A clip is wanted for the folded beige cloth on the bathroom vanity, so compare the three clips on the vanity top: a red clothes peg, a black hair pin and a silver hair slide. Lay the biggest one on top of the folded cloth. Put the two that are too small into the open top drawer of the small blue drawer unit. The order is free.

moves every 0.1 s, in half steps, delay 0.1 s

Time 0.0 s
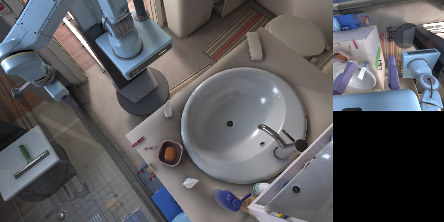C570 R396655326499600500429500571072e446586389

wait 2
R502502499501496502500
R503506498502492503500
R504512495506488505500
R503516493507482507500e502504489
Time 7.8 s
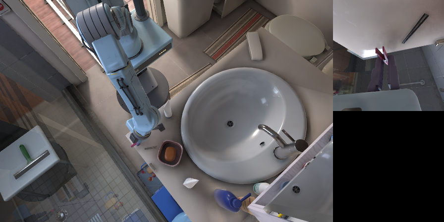C570 R450718291465590474559500420010e445610351

R500490500
hold
R500500500
R502498499
R509484489503500500500
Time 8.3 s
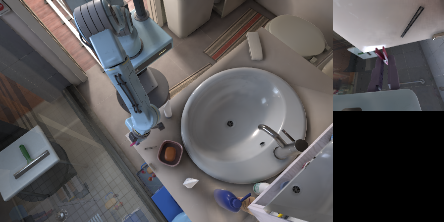C570 R450714291465590474559500420010e444608353

R521468478504500499500
R542452476503498498500
R561442482502492496500
R578438499500486493500
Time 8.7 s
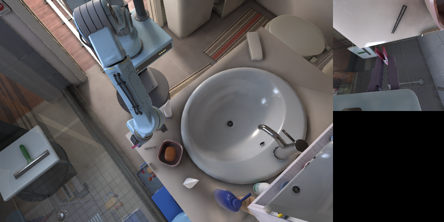C570 R454707287466591476560501420010e444607354

R586442515498482490500
R592446526496478488500e505476531
R591450529496478488500
R590450530498478490500
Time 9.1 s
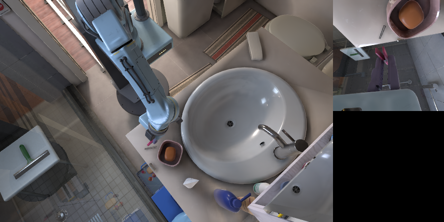C570 R473694289475592470570496429010e446603360

R593448532495476489500
R593450532495476489500
R593452535495478489500
R592458540493478490500
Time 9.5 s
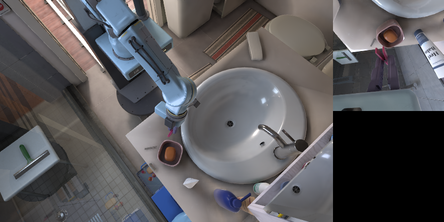C570 R490685295487593465579489440010e449598366

R592462548491478491500e517488525
R588470553491478491500e516490523
R589476557491478491500e520490525
R587484564491478494500e527494525
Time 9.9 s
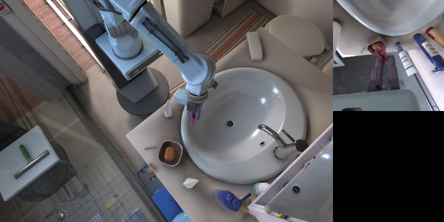C570 R513675306501591458588479457010e453596372

R583490569493480497500
R577498575497482502500
R573504579499482506500
R569514581499482508500
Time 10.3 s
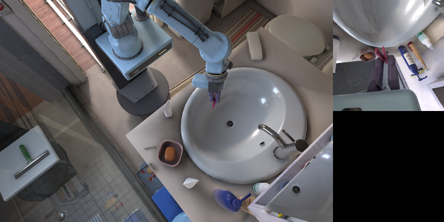C570 R531672321509589454593476472010e460595378

R566518583499482508500
R563524585500482507500e542512512
R555528586500482507500e541514510
R552532588499480508500e545516515
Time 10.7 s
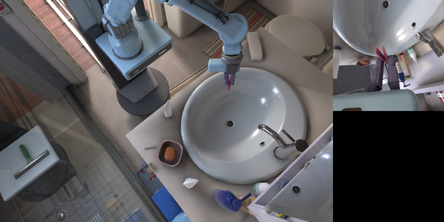C570 R545675337510589455597481484010e470597381

R553536590499480508500
R551536589500482507500
R549536587500482507500
R551536589499482508500
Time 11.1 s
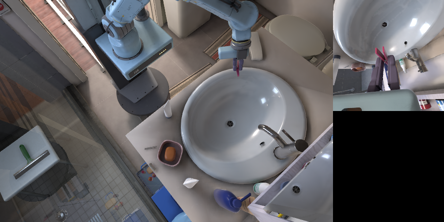C570 R558684358511589456599487499010e480601385

R551536589499482508500
R549536587500482507500e553532524
R548536586499482506500e553536524
R551538586497480507500
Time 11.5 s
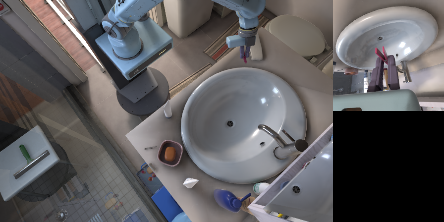C570 R568691375512590457599493511010e493607391

R551538586497480507500
R551544576499484506500
R549552566501486504500
R543552548500490503500
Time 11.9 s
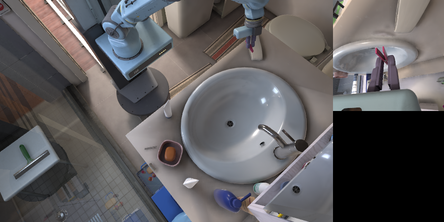C570 R579699394513590458597498526010e505616399

R535546532
R524536517500498500500
R517526510
R507514503
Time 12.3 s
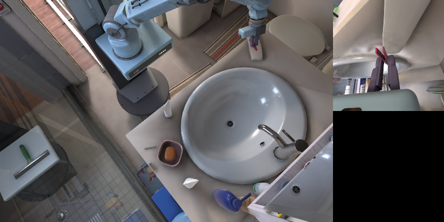C570 R588710403513590458595500531010e514626404

hold
R500500500
hold
hold
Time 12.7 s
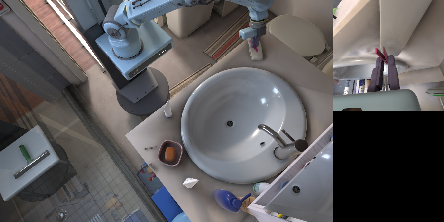C570 R590712404514590458595500531010e515627404

R507506503500504500500
R516512506500508500500
R519516506500508500500
R516518506500508500500
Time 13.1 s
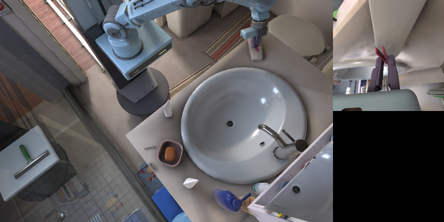C570 R592714405512590458596500528010e517630405

R511518505e513524498
R508518504e510518498
R503510500
R501504502500500500510
